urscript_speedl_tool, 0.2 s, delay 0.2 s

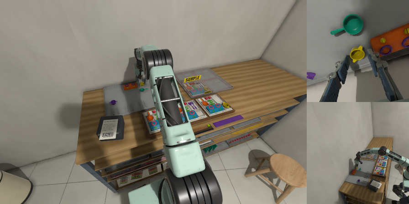R -91 564 798, -6 94 34, -98 1 -20, 47. Base. Camera 603, 0 70 71, 100 0 0

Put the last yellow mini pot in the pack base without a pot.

speedl(in_tool([0.001, 0.000, 0.003, 0.00, 0.00, 0.00]), a=5)
rq_move(200)
set_base([0.000, 0.000, 0.00])
